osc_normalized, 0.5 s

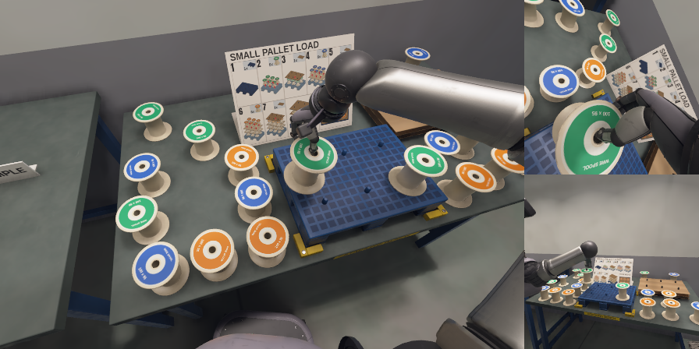R 476 -66 240, -18 -17 -97, 79 56 -25, 18, tips 13 16 105, 18 49 105, 4 45 105, -11 44 102. Base. Camera 123 3 635, 57 4 -82, 7 -100 0

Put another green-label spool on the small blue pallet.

[0.106, -0.722, -0.159, -0.046, 0.068, -0.272, 0.92, -0.008, 0.002, -0.002, 0.000, 0.000, 0.000, 0.000, 0.000, 0.000, 0.000, 0.000, 0.000, 0.000, 0.000, 0.000]
